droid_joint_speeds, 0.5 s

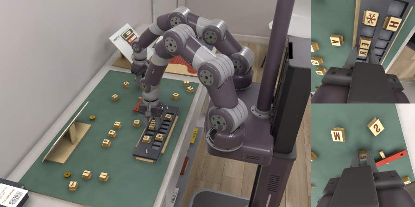R joints 11 48 19 69 0 44 14, 546 -282 35, 0 0 -100, -42 -91 0, 23. L joints -25 23 31 101 0 24 -66, 385 38 44, 0 0 -100, -100 0 0, 39. Torso joints 687. Base. Camera 21 1082 991, 25 -76 -60, -95 -30 -2

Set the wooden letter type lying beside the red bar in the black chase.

[-0.05, -0.27, 0.01, 0.19, 0.00, 0.07, -0.21, 0.79, 0.14, -0.13, -0.05, 0.06, 0.00, 0.12, -0.14, 0.59, 0.000, 0.000, 0.000, 0.000]
